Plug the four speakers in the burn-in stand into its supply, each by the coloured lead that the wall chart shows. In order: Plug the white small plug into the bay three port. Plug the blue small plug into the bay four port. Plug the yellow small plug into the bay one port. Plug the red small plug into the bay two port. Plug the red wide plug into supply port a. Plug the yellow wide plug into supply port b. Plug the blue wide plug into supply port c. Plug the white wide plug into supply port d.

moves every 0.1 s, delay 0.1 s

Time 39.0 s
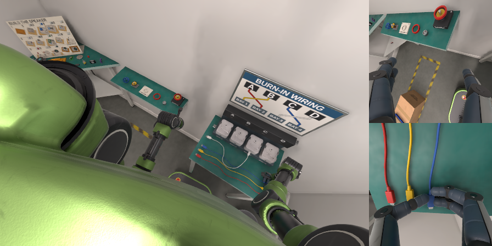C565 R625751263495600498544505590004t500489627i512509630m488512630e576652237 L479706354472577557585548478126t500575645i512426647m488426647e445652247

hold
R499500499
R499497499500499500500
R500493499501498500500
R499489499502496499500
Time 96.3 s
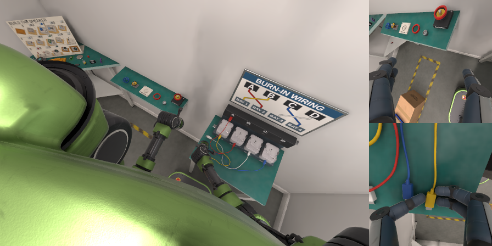C565 R529751313504600504461505408014t500484629i512515630m488515630e552656226 L479706354472577557585548478126t500575645i512426647m488426647e445652247

Rt500505500m500496500
Rt500501500i500499500m500499500
Rt500507496i500495497m500495498
Rt500512492i500490495m500490495
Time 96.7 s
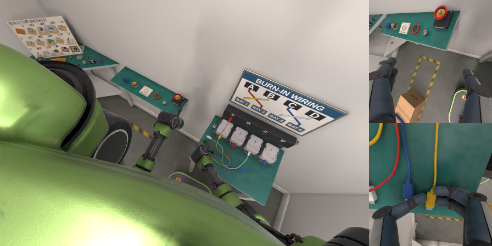C565 R529751313504600504461505408010t500486629i512513630m488514630e552656226 L479706354472577557585548478126t500575645i512426647m488426647e445652247

Rt500516489i500487493m500487493
hold
Ri500489494
R501500499t500513492
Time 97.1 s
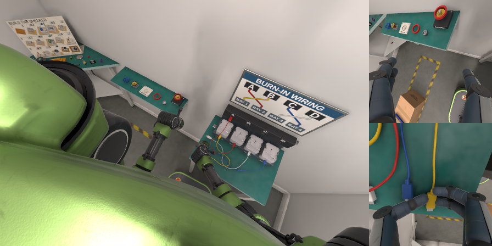C565 R529751313504600504461505408008t500488627i512512630m488514630e552656226 L479706354472577557585548478126t500575645i512426647m488426647e445652247

R501498499
R501493499501501500500
R500485499503502501500
R499475499506505503500
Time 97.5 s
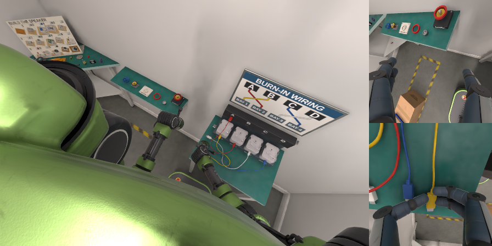C565 R529748313504600505459506409008t500488627i512512630m488514630e552656224 L479706354472577557585548478126t500575645i512426647m488426647e445652247

R499466498510508505500
R499458498514511507500
R499453498516514508500
R498449499517515510500
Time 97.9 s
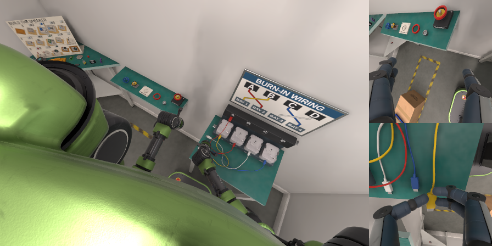C565 R528737313498598518449515415008t500488627i512512630m488514631e556656215 L479706354472577557585548478126t500575645i512426647m488426647e445652247

R498448499517515511500
R501451501517515512500
R507456502516516512500
R514464505516516512500
